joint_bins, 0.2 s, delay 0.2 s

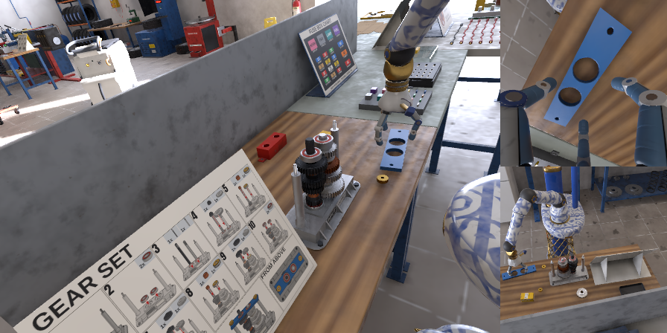R joints 44 49 -2 93 2 38 -54, 415 -361 56, 0 -1 -100, 99 12 -1, 93, tips 0 -54 147, 48 27 147, -47 27 146. Torso joints 584. Base. Camera 231 540 555, 55 -63 -54, -81 -56 -17

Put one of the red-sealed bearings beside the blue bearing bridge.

119 106 126 134 128 143 139 121 128 130 128 128 128 128 128 128 128 128 128 128 128
